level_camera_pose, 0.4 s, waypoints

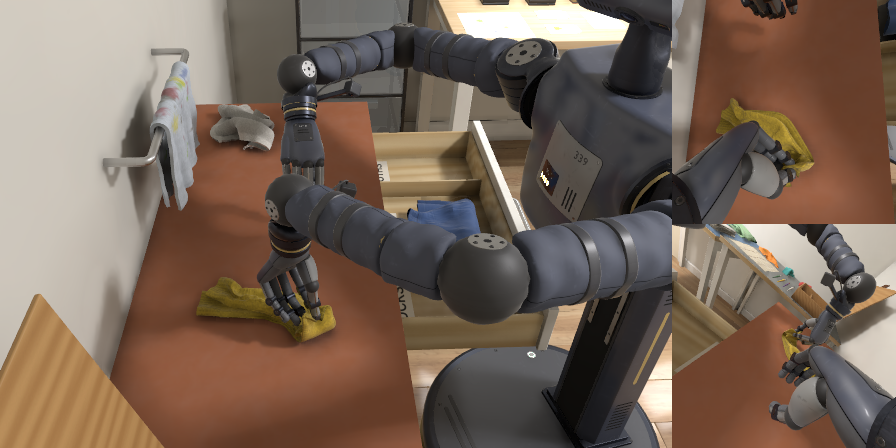R -40 708 953, 2 99 -14, 12 -14 -98, 36, tips 15 21 124, 21 72 125, 4 72 125, -12 73 121, -28 75 109. L -40 752 702, 33 85 -41, 53 -52 -66, 0, tips 16 -34 123, 21 -48 125, 4 -44 124, -13 -46 122, -27 -49 110. Base. Camera 1550, 0 63 77, 100 0 0
R490677488502599486512486402036t500500500i500500500m500500500r500500500l500500500 L490688425533585459553448434000t500500500i500500500m500500500r500500500l500500500 B500500500

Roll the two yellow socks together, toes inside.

Rm500501500r500499500 L489690427535583456552444435000t505463481i497523487m501508494
